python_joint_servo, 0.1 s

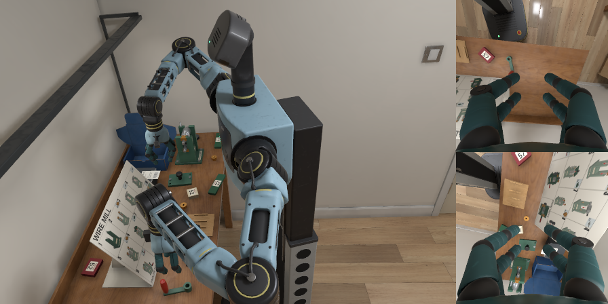R joints -46 110 41 139 94 -75 63, 331 -237 1141, 0 0 -100, 100 -1 0, 37, tips 19 -26 131, 19 26 131, -19 26 131, -19 -26 131. L joints 60 74 -62 139 -97 95 143, 331 237 1140, -1 0 -100, 16 99 0, 37, tips 19 27 131, 19 -26 131, -19 -26 131, -19 26 131. Torso joints 889. Base. Camera 237 824 1897, -12 -80 -59, -97 21 -8
right.servo_j([-0.807, 1.923, 0.713, 2.424, 1.637, -1.302, 1.098])
right.gripper.move(0.037)
right.move_thumb(0.019, -0.026, 0.131)
right.move_index(0.019, 0.026, 0.131)
right.move_middle(-0.019, 0.026, 0.131)
right.move_ring(-0.019, -0.026, 0.131)
left.servo_j([1.041, 1.283, -1.086, 2.419, -1.685, 1.666, 2.503])
left.gripper.move(0.037)
left.move_thumb(0.019, 0.027, 0.131)
left.move_index(0.019, -0.026, 0.131)
left.move_middle(-0.019, -0.026, 0.131)
left.move_ring(-0.019, 0.026, 0.131)
torso.move(0.889)
base.move(0.000, 0.000, 0.000)

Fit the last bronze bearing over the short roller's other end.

right.servo_j([-0.797, 1.891, 0.702, 2.433, 1.626, -1.315, 1.084])
right.move_index(0.019, 0.027, 0.131)
left.servo_j([1.045, 1.269, -1.086, 2.429, -1.686, 1.678, 2.525])
left.move_middle(-0.019, -0.027, 0.132)
base.move(-0.008, -0.018, 0.016)
